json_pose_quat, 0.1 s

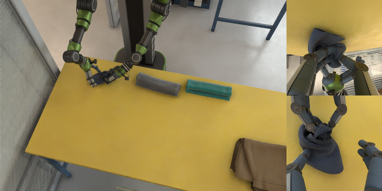R 503 -108 843, 28 55 -78, 93 5 37, 114, tips 0 -66 146, 12 64 147, -12 65 147. L 479 -53 838, 17 -79 -59, 97 4 24, 0, tips 0 9 145, 12 -5 147, -12 -8 146. Base. Camera 1323 444 2328, -45 -14 -88, -24 97 -3
{"right": {"position": [0.503, -0.108, 0.843], "rotation": [0.075, -0.611, -0.720, -0.320], "gripper": 0.114, "thumb": [0.000, -0.066, 0.146], "index": [0.012, 0.064, 0.147], "middle": [-0.012, 0.065, 0.147]}, "left": {"position": [0.479, -0.053, 0.838], "rotation": [0.392, 0.654, 0.605, -0.229], "gripper": 0.000, "thumb": [0.000, 0.009, 0.145], "index": [0.012, -0.005, 0.147], "middle": [-0.012, -0.008, 0.146]}, "base": [0.000, 0.000, 0.000]}

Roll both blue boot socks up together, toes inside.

{"right": {"position": [0.503, -0.107, 0.843], "rotation": [0.074, -0.611, -0.720, -0.322], "thumb": [0.000, -0.067, 0.145]}, "left": {"position": [0.479, -0.055, 0.836], "rotation": [0.391, 0.654, 0.605, -0.230], "thumb": [0.000, -0.003, 0.140], "index": [0.012, 0.005, 0.142], "middle": [-0.012, 0.001, 0.143]}}
